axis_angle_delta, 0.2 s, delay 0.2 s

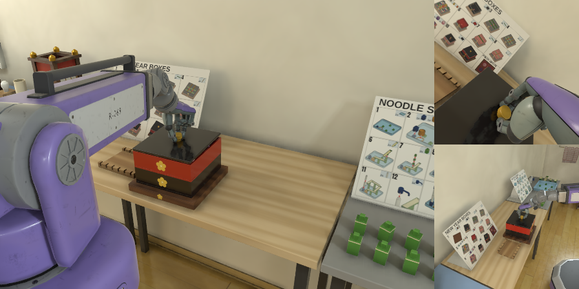R 651 176 160, 6 0 -100, 100 5 6, 18, tips 15 31 121, 24 64 123, 6 64 123, -8 29 64, -17 31 56. Base. Camera -148 -381 619, 79 42 -45, 47 -88 0

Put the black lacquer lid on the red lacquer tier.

position: 0.1 -0.1 -0.6; rotation: 0.14 0.99 -0.03 3.0; gripper: 0.3; thumb: 0.2 1.9 -0.7; index: -0.2 -1.3 -0.3; middle: -0.1 -1.0 -0.4; ring: 0.0 0.0 -0.1; little: 0.1 0.0 0.1
base: 0.0 0.0 0.0
